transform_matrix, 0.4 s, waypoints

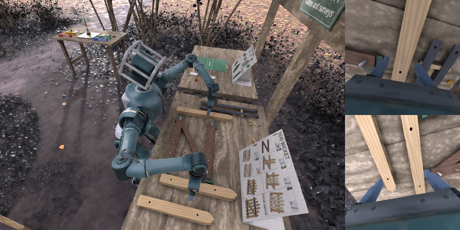R 433 -452 144, 0 0 -100, 0 100 0, 110. L 464 205 65, 0 0 -100, -1 100 0, 70. Base. Camera 407 -818 922, -16 71 -68, 97 24 2
right matrix: -1.000 -0.001 -0.002 0.433 -0.001 1.000 0.002 -0.452 0.002 0.002 -1.000 0.144; gripper: 0.110
left matrix: -1.000 -0.009 0.001 0.464 -0.009 1.000 0.000 0.205 -0.001 0.000 -1.000 0.065; gripper: 0.070
base: 0.000 0.000 0.000

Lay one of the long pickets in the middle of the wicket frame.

right matrix: -1.000 0.000 0.000 0.434 0.000 1.000 0.000 -0.452 0.000 0.000 -1.000 0.144
left matrix: -1.000 -0.018 -0.007 0.460 -0.018 1.000 -0.004 0.209 0.007 -0.004 -1.000 0.030
